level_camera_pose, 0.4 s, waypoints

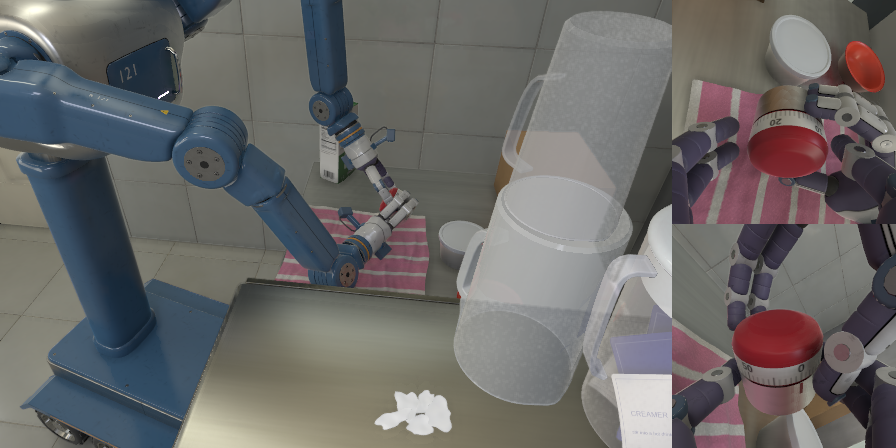R 142 623 858, 61 -4 79, 35 -88 -31, 55, tips 0 -39 145, 12 32 146, -12 32 146. L 122 612 875, 55 74 -39, -9 -41 -91, 76, tips 0 48 145, 12 -44 147, -12 -45 147. Camera 717, 0 61 79, 100 -1 0
R535656464561496579535412469055t500500500i500500500m500500500 L531653469555574461491459409076t500500500i500500500m500500500

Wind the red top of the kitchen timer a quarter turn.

R535656464561496579535412469040t500534490i500470491m500472492 L530653469567566464496455411073t500498500i500499500
